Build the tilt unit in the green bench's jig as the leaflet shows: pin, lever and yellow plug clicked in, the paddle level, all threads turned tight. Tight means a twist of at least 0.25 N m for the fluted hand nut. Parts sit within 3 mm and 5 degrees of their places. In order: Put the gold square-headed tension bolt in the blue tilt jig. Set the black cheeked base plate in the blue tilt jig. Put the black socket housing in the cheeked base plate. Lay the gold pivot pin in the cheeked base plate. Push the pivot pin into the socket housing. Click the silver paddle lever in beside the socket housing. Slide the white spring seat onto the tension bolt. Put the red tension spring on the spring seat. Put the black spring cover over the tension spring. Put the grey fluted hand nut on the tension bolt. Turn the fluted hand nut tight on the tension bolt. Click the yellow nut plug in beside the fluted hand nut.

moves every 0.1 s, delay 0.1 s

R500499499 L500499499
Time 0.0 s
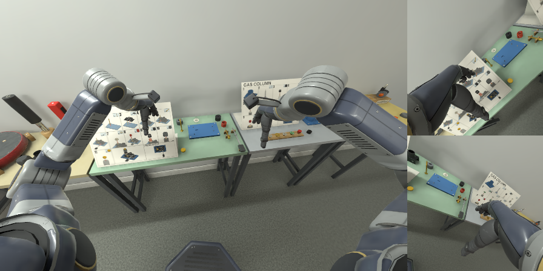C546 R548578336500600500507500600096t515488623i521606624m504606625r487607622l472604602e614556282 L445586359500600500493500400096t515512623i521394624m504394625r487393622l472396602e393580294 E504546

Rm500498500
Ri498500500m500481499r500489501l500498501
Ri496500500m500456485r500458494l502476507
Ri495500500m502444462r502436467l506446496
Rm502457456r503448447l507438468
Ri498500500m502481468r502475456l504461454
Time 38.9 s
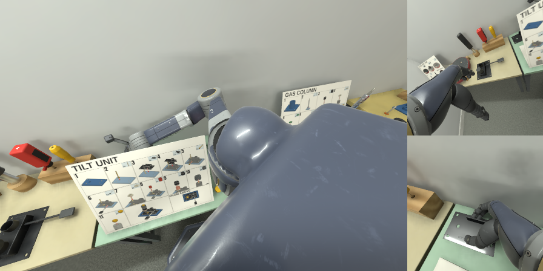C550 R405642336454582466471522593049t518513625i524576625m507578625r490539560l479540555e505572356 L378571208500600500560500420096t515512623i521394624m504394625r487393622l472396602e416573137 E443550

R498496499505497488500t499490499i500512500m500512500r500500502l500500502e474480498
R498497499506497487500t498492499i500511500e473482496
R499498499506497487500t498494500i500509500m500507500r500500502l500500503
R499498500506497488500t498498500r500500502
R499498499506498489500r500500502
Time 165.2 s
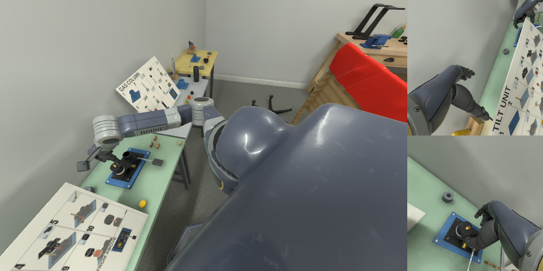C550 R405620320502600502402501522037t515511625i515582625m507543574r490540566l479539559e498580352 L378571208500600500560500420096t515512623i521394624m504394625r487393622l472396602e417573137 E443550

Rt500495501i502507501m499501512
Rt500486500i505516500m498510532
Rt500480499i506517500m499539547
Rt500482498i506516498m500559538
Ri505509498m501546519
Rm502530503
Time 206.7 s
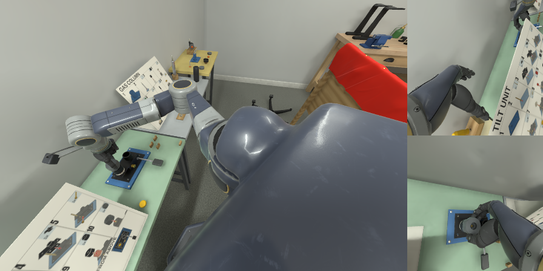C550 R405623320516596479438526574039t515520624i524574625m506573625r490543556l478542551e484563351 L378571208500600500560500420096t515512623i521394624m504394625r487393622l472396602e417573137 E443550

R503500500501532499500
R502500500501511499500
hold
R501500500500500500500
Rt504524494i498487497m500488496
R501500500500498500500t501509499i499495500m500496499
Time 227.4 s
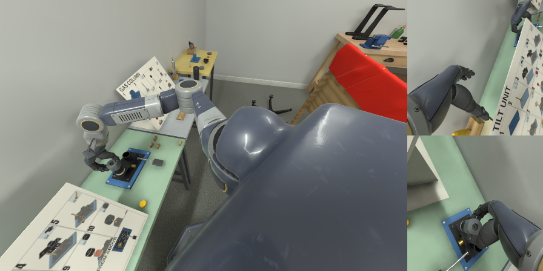C550 R405623319525597507408526471039t513519624i524572625m506574625r490543556l478542550e488564353 L378571208500600500560500420096t515512623i521394624m504394625r487393622l472396602e417574137 E443550

hold
hold
hold
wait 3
R502500501500503500500
R502500501500506500500
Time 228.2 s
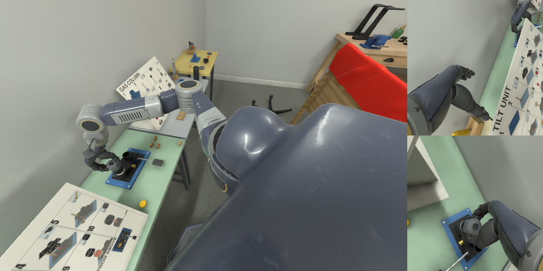C550 R405623319525597507408526471039t514519624i524572625m506574625r490543556l478542550e489565353 L378571208500600500560500420096t515512623i521394624m504394625r487393622l472396602e417574137 E443550

hold
R502500501500502500500
hold
hold
R502500501500503500500
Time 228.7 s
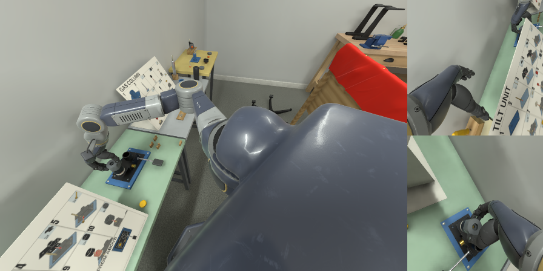C550 R405623319525597506407526475039t514519624i524572625m506574625r490543556l478542550e489564353 L378571208500600500560500420096t515512623i521394624m504394625r487393622l472396602e417574137 E443550

R502500501500507500500
R502500501500508500500
R502500501500508500500
hold
hold
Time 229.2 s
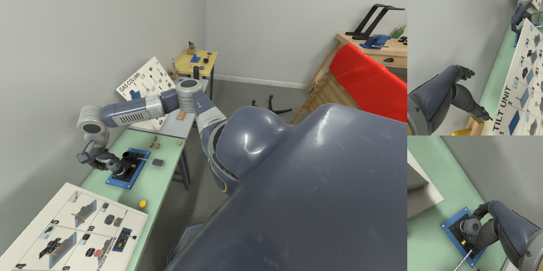C550 R405623319525597503404526485039t514520624i524572625m506574625r490543556l478542550e489564353 L378571208500600500560500420096t515512623i521394624m504394625r487393622l472396602e417574137 E443550

hold
Rt507537487
R502500501500503500500
R502500501500506500500e499496500
R502500501500512500500
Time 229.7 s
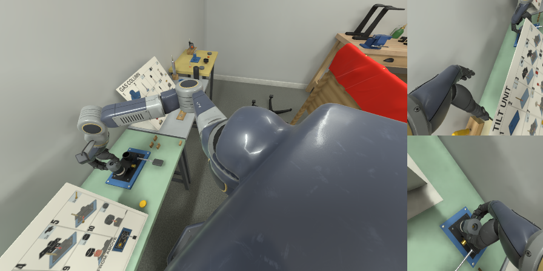C550 R405623319525597502404526490039t515519624i524572625m506574625r490543556l478542550e489563353 L378571208500600500560500420096t515512623i521394624m504394625r487393622l472396602e417574137 E443550

R502500501500519500500
R503500502500524500500
R503500502500525500500e496493499
R503500502500525500500
R503500501500526499500
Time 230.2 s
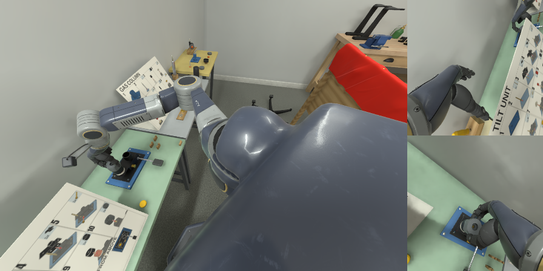C550 R405624320524597493407525526039t515519624i524572625m506574625r490543556l478542550e488561353 L378572208500600500560500420096t515512623i521394624m504394625r487393622l472396602e417574137 E443550

R503500501500522499500
R503500501500515500500
R503500501500510500500
R502499500500500500500
hold
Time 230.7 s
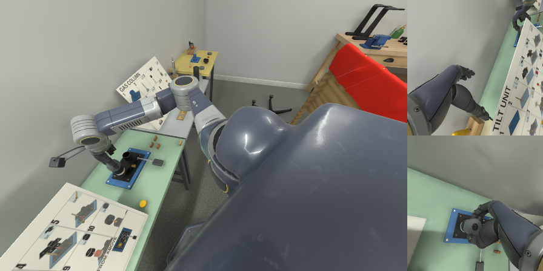C550 R405623320521597487417525550039t515519624i524572625m506574625r490543556l478542550e486561352 L378572208500600500560500420096t515512623i521394624m504394625r487393622l472396602e417574137 E443550

hold
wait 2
R502499500500501500500
R502500500500504499500
R503500501500506499500
hold
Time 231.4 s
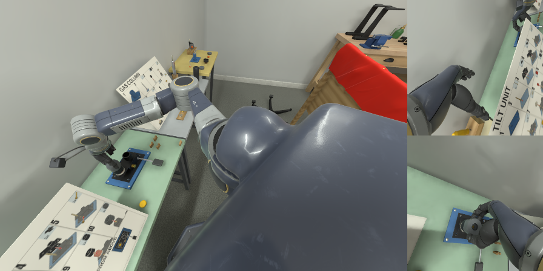C550 R405624319521597486418525551038t514520624i524572625m506574625r490543556l478542550e485561351 L378571208500600500560500420096t515512623i521394624m504394625r487393622l472396602e417574137 E443550

R503500501500502499500
hold
hold
R503500501499504500500
R503500501499508500500
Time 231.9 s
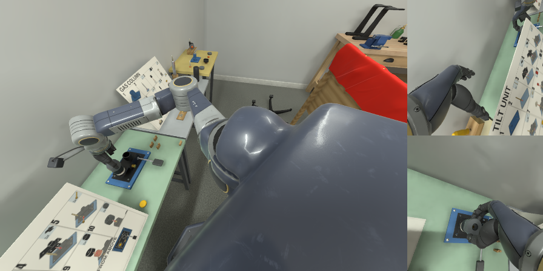C550 R405624320521597486420525554039t514520624i525572625m506574625r490543556l478542550e485561351 L378572208500600500560500420096t515512623i521394624m504394625r487393622l472396602e417574137 E443550

R504500501500509499500
R504500501500508499500
R503500501500505499500
hold
hold
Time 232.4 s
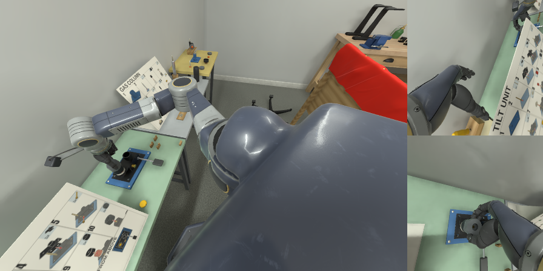C550 R405623320519597484426525562039t514520624i525572625m506574625r490543556l478542550e484561351 L378572208500600500560500420096t515512623i521394624m504394625r487393622l472396602e417574137 E443550

R504500501499504499500
R504500501499507499500e496498498
R504500501500508498500e495495498
R504500501500507498500e494498497
hold
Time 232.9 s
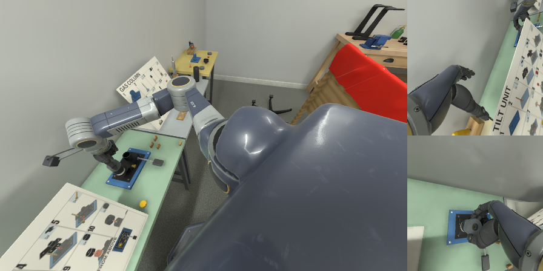C550 R405623320518597482430525567039t513520624i525572625m507575625r490543556l478542550e483560351 L378571208500600500560500420096t515512623i521394624m504394625r487393622l472396602e417574137 E443550

R504500501499503499500
hold
Rt510536487
R502499500500500500500
hold
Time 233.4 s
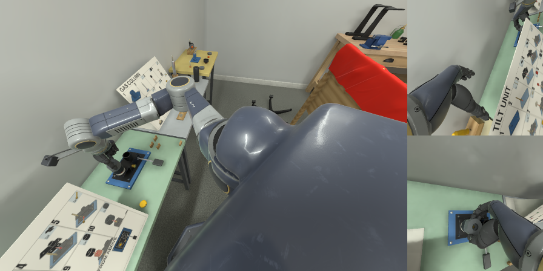C550 R405624320517597481433525569039t512520624i525572625m507575625r490543556l478542550e483561350 L378572208500600500560500420096t515512623i521394624m504394625r487393622l472396602e417574137 E443550

hold
hold
R501499500500500500500t511537487
hold
hold
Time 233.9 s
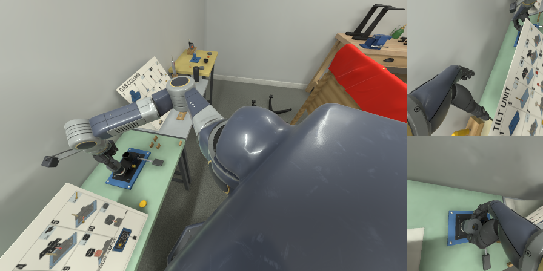C550 R404624319517597482431524568039t513520624i525572625m506575625r490543556l478542550e483561350 L378572208500600500560500420096t515512623i521394624m504394625r487393622l472396602e417574137 E443550

hold
Rt510535489m499480493
Rt505518496i498491498m499490497
Rt500499500i500501500m500500501
Rt500498500i500502500m500502500
Rt500498500i500503500m501503500
R502500500t501497500i500504500m500503500
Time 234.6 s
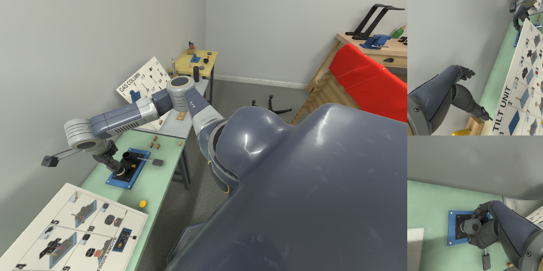C550 R404624319517597482432525569044t513517624i525575626m506577626r490543556l478542550e483561350 L378572208500600500560500420096t515512623i521394624m504394625r487393622l472396602e417574137 E443550

Rt501492500i500508500m500508500r500498502l500499502
Rt502493500i499507500r500499504l500499503
Rt501496500i499504500m500503500r500498507l501498506
Rt501500501m500499500l501499503
Rr500499503
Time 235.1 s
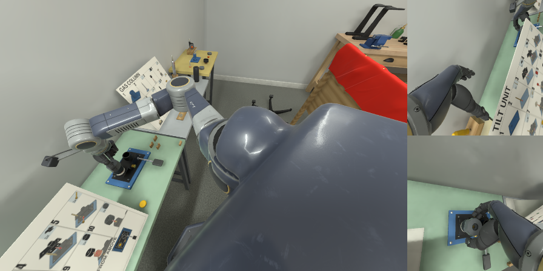C550 R405624319517597482432525569057t514510624i524582626m506583626r490541562l478540556e483561350 L378572208500600500560500420096t515512623i521394624m504394625r487393622l472396602e417574137 E443550

Rt501501500r500500502l500500502
Rr500500502
hold
Rr500500502l501500502
hold
R502496501500501500500
R503492501499502498500l500499501
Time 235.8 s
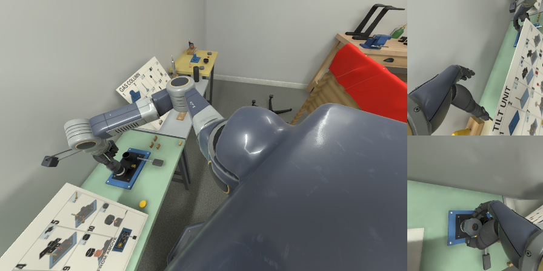C550 R405624319517597482432525569056t515511624i524582626m506582626r490541565l479540559e483560350 L378572208500600500560500420096t515512623i521394624m504394625r487393622l472396602e417574137 E443550

R503484501499502498500
R502476501
R501479500
hold
hold
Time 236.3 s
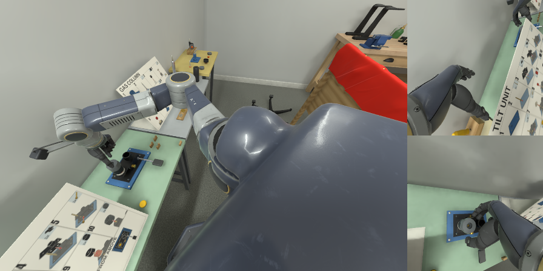C550 R405615320518596481434527570056t515511624i524582626m506582626r490541565l478539559e483557350 L378572208500600500560500420096t515512623i521394624m504394625r487393622l472396602e417574137 E443550

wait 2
Ri500501500
Rt500497501i499504501m499494498
Rt500489501i496512501m499478487
Rt500482500i494516500m499466468
Rt500481498i494518497m500471459
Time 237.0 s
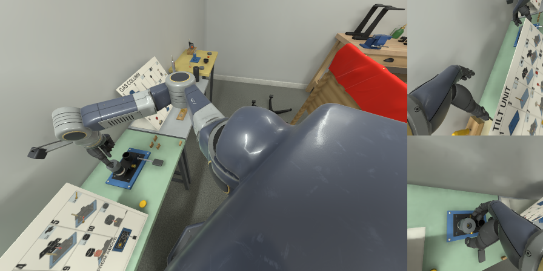C550 R405615320519596481434527570059t515505625i522590627m505568618r490541565l478539559e482557350 L378572208500600500560500420096t515512623i521394624m504394625r487393622l472396602e417574137 E443550

Rt500486498i494512497m501483467
Ri497507498
Rm501498493
Rm500500494
R502497499500499500500t500505501i499495501
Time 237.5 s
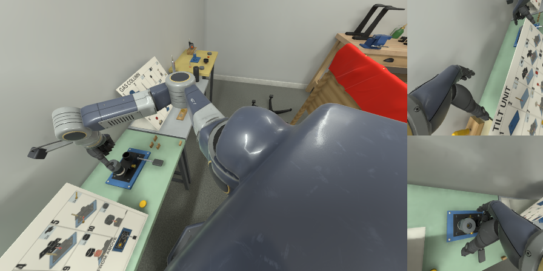C550 R405615320519596481434527570072t515488623i515606624m506543579r490541565l478539559e482557350 L378572208500600500560500420096t515512623i521394624m504394625r487393622l472396602e417574137 E443550

R505492492500496502500t500513502i499488502m500500497e503494502
R510488484500492504500t500516501i500489501
R517489478500488505500t500513500i500486500
R522494475499486506500t500510500i500488500
R526502475499485507500t500513500i500487500e521506509
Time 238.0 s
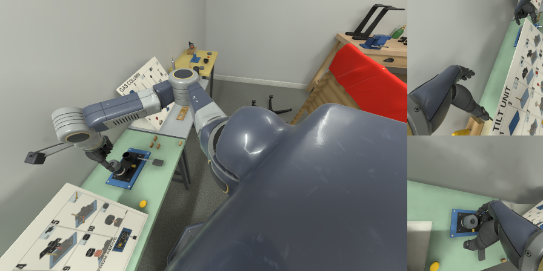C550 R410611312515597483423522560047t515505624i515590625m506544574r490541565l478539559e488556353 L378572208500600500560500420096t515512623i521394624m504394625r487393622l472396602e417574137 E443550

R527509476498485507500t500513500i500487500e522509508
R527515478498485506500t500507500i500495500e525515509
R527520479497485506500t501518497i502483498m500500497r500500498l501501498e526519507
R526523480497485506500t500502500i500498500m499500500r500500501l501500500e527520506
R525524482497485506500t500501500i500496500m500500501e528521504
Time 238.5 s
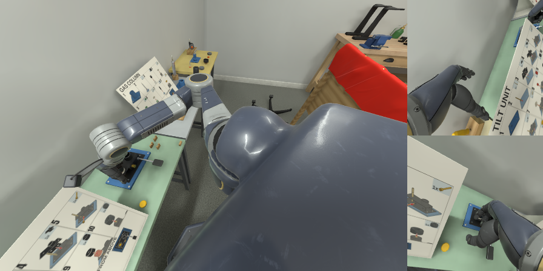C550 R424619299508598483407513534019t515523624i516571625m506544573r490541565l479539558e501564357 L378572208500600500560500420096t515512623i521394624m504394625r487393622l472396602e417574137 E443550

R522525484496486506500t500494501i499505501e529521502
R520525486496486506500
R518525488496485506500
R515524489495486505500i500501500
R510519492496489504500
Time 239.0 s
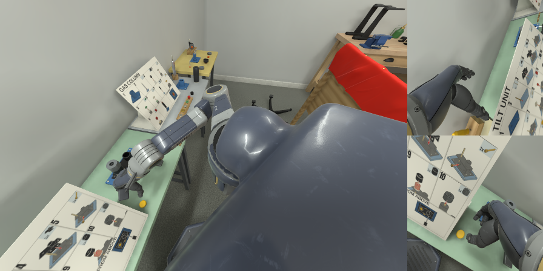C550 R434631291502598478400504509025t515519624i515574626m506544574r490541566l479539559e514573357 L377572208500600500560500420096t515512623i521394624m504394625r487393622l472396602e417574137 E443550

R506513496498492503500
R503506498
R502501499499499500500
hold
hold
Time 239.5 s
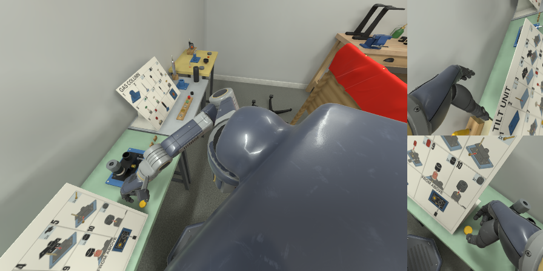C550 R436637289501597474400500496025t515519624i515575625m506544575r490541566l479539559e519575356 L377572209500600500560500420096t515512623i521394624m504394625r487393622l472396602e417574137 E443550

hold
R500505500
R500511499
R501514499
R501514500
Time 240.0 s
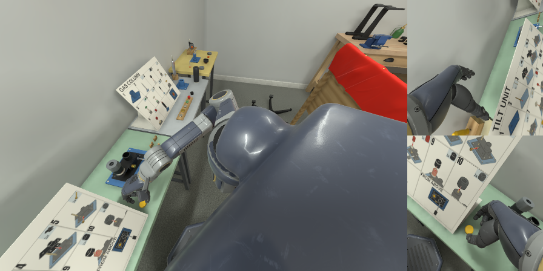C550 R436641289501597474400500496025t515519624i515575625m506544575r490541566l479539559e519578356 L377572209500600500560500420096t515512623i521394624m504394625r487393622l472396602e417574137 E443550

R501514500
R501513499e499506498
R501510500
R501506500
R501503500
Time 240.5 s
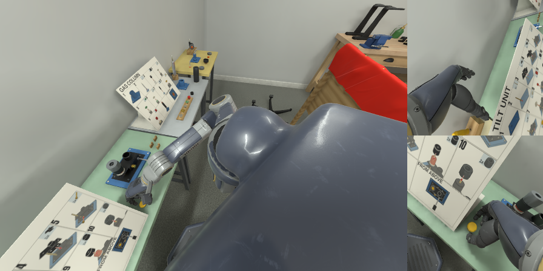C550 R436648289501597474400500496025t515519624i515575625m506544575r490541566l479539559e519581355 L377572209500600500560500420096t515512623i521394624m504394625r487393622l472396602e417574137 E443550

hold
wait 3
Rt500505500i500495500
hold
Ri500495500
Rt500504500i500495500
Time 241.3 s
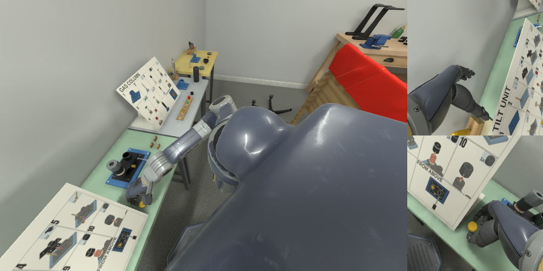C550 R436648289501597474400500496019t515523624i515571626m506544575r490541566l479539559e519581354 L377572209500600500560500420096t515512623i521394624m504394625r487393622l472396602e417574137 E443550

Rt500504500i500495500
Ri500495500
Rt500504500i500494500
Rt500502499i500497499
Rt500507498i501492497m500500498r500500498l500501499
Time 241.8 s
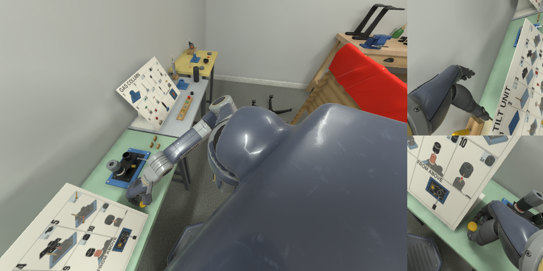C550 R436648289501597474400500496014t515526625i515566626m506544575r490541566l479539559e519581354 L377572209500600500560500420096t515512623i521394624m504394625r487393622l472396602e417574137 E443550

Rt501513497i502488496m500500497r500500497l500500497
Rt501515496i502487496l501500497
Rm500500497r500500497l501500497
Rm500500497r500500497l501501497
Ri501487496m500500497
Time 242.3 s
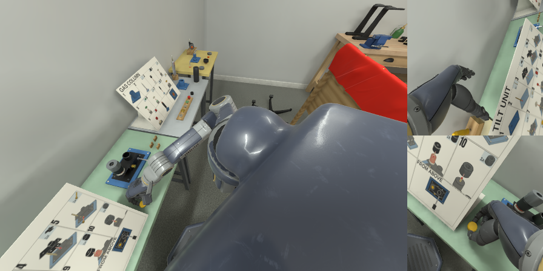C550 R436648289501597474400500496012t515527624i516565625m506544571r490541563l479539556e519581354 L377572209500600500560500420096t515512623i521394624m504394625r487393622l472396602e417574137 E443550

Rm500500497r500500497l500500498
R501498500m500500497l500500498
R501495500
R500487501m500500497r500501497l500501498
R499477503
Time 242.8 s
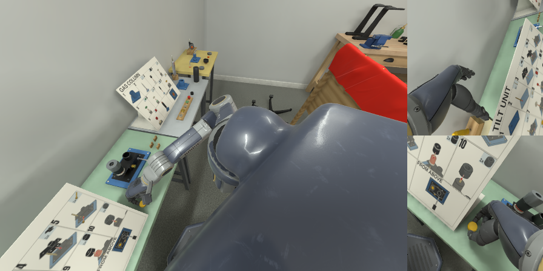C550 R436647289501597474400500496012t515527624i515565625m507544567r490540559l479540553e519580355 L377572209500600500560500420096t515512623i521394624m504394625r487393622l472396602e417574137 E443550

R493470510m500500497
R484465521
R477463527m500501498r500501499l500501499
R474463527
R471465527
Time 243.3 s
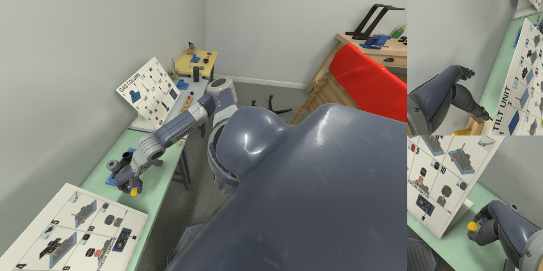C550 R428629299501597474400500496012t515527624i515565625m507544563r490542557l478541551e514559359 L377572209500600500560500420096t515512623i521394624m504394625r487393622l472396602e417574137 E443550

R469467527
R467471528e484487498
R465476530
R470485528
R480497523
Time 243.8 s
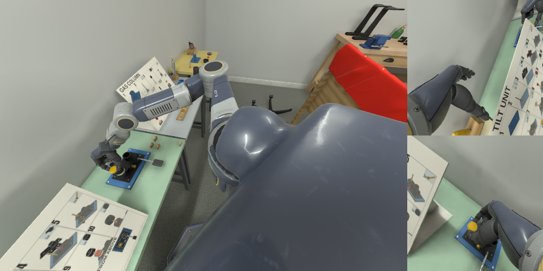C550 R409613315501597474400500496012t515527624i515565625m507545563r490542556l478542551e506554358 L378572208500600500560500420096t515512623i521394624m504394625r487393622l472396602e417574137 E443550

R489503516
R497502507
hold
hold
R501500500
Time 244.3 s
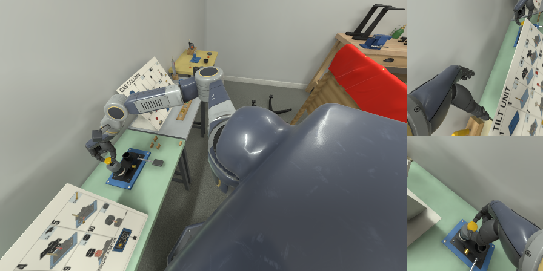C550 R405614320501597474400500496012t515527624i515565625m507545563r490542556l478542551e505556358 L378572208500600500560500420096t515512623i521394624m504394625r487393622l472396602e417574137 E443550

hold
hold
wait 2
R501501500
R501504500499500500500
R501506500498500500500
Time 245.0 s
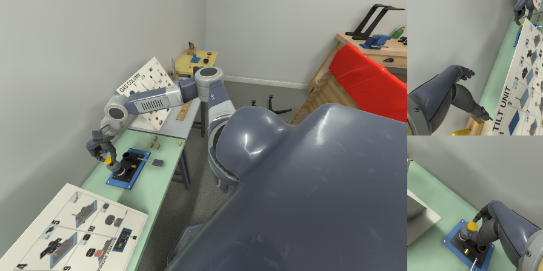C550 R405615320501596474400500496012t515527624i515565625m507545563r490542556l478542551e505557358 L378572208500600500560500420096t515512623i521394624m504394625r487393622l472396602e417574137 E443550

R501505500498500500500e500504500
R501504500e499500500
R501504500
R501504500
R501503500
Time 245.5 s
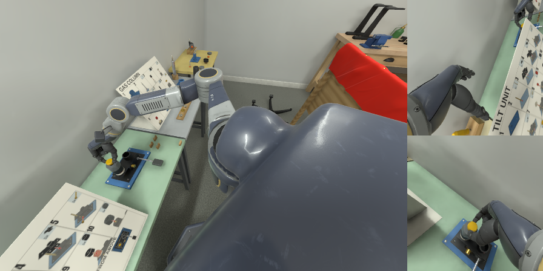C550 R405617320501596472400500496012t516528624i515564625m507545563r490542556l478542551e505558358 L378571208500600500560500420096t515512623i521394624m504394625r487393622l472396602e417573137 E443550

R501502500
hold
R501501500
Rt499513497r499501499
hold
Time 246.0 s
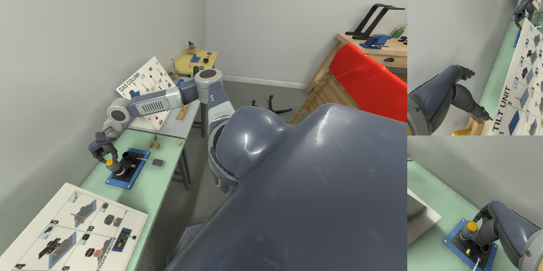C550 R405617320501596472400500496012t516527624i515564625m507545563r490542556l478542551e505558358 L378571208500600500560500420096t515512623i521394624m504394625r487393622l472396602e416573137 E443550

hold
Rt500507499i501494499
Rt501500500i500501500r501500500
Rt501499500i500502500
Rt501498500i500503500
Rt500497500i500503500
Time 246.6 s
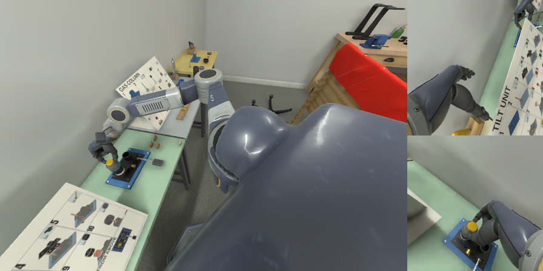C550 R405617320501596472400500496015t515526624i515566625m507545563r490543556l478542551e505558358 L377571208500600500560500420096t515512623i521394624m504394625r487393622l472396602e416574137 E443550

Rt500497500i500503500
Ri500503500m500500501r500499501
Ri500503500m500499505r499499502l500499501
Rt500499500m500498507r500498506l500498505
Rm500498508l500499504
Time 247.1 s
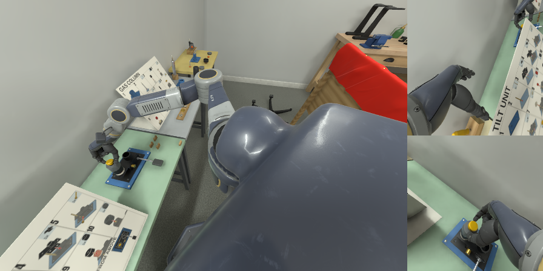C550 R405618320501596472400500496020t516523624i515570625m507545564r490542557l478541551e505558358 L378571208500600500560500420096t515512623i521394624m504394625r487393622l472396602e417573137 E443550

Ri500501500m500500506l501499506
Rm500501504r500500502
R501497499m500501503r500500502l501499504
R501494499l500500502
R501492499r500500502
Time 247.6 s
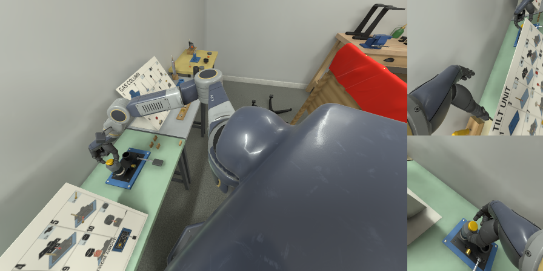C550 R405617320501596472400500496021t515522624i515572625m507544573r491540563l479539558e505558358 L378571208500600500560500420096t515512623i521394624m504394625r487393622l472396602e417573137 E443550

R501490499r499500502l500500501
R501492500
R501496500
Rr500500501
hold
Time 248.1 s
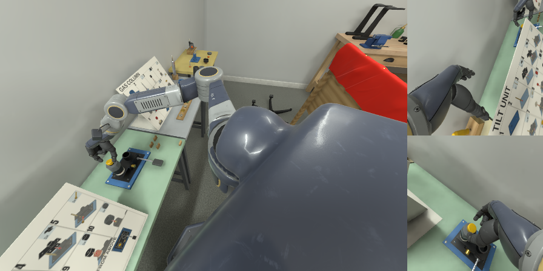C550 R405614320501596472400500496021t515522624i515572625m507544574r490540565l479539560e505556358 L378571208500600500560500420096t515512623i521394624m504394625r487393622l472396602e417573137 E443550

hold
Rt500504500i500496500
hold
Rt500504500i500496500
Rt500504500i500496500
Ri500496500
Rt499503500i500496500
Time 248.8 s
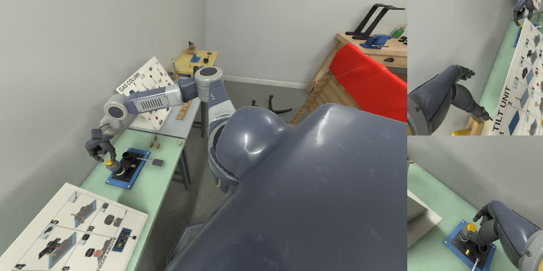C550 R405614320501596472400500496013t516527624i515567625m507544574r490540566l479539560e505556358 L378571208500600500560500420096t515512623i521394624m504394625r487393622l472396602e417573137 E443550

Rt499504500i500496500
Ri500496500
Rt500504500i500496500
Rt500504500i500496500
Rt500504500i500496500
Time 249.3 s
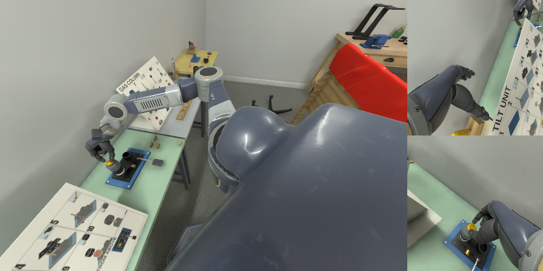C550 R405614320501596472400500496005t515532624i515561625m507544574r490540566l479539560e505556358 L378571208500600500560500420096t515512623i521394624m504394625r487393622l472396602e417573137 E443550

Rt500504500i501496500
Rt500504500i501495500
Rt500504500i501495500
Rt500504500i500495500
Rt500499500i500495500
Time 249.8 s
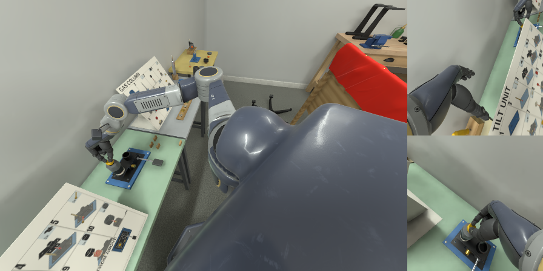C550 R405614320501596472400500496000t515538624i517555626m507544574r490540566l479539560e505556358 L378571208500600500560500420096t515512623i521394624m504394625r487393622l472396602e417573137 E443550

Rt500503499i500498499
Rt501507497i501495497m500500498r500500498l500500498
Rt501510497i501493497m500500497r500500497
Rt501508498i501494498m500500497l501500497
Rt500504500i500497500m500500497r500500497
